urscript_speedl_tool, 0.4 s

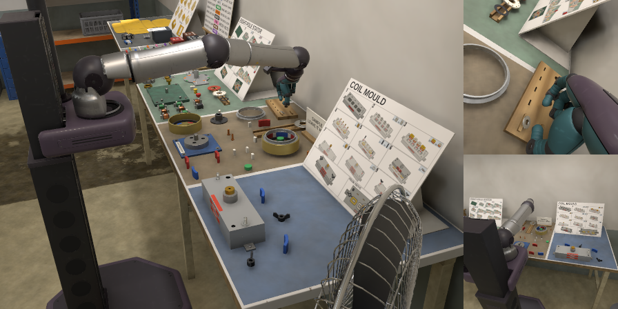R 171 652 1658, 0 100 0, -20 0 98, 18, tips 17 24 106, 17 70 108, 6 44 74, -10 40 66, -22 39 59. Base. Camera 706, -2 46 89, 100 4 0

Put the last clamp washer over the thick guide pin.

speedl(in_tool([0.001, -0.002, 0.006, 0.00, 0.00, 0.00]), a=5)
rq_move(207)
set_thumb([0.000, 0.000, 0.000])
set_index([0.000, 0.000, 0.000])
set_middle([0.000, 0.000, 0.000])
set_ring([0.000, 0.000, 0.000])
set_little([0.000, 0.000, 0.000])
set_base([0.000, 0.000, 0.000])
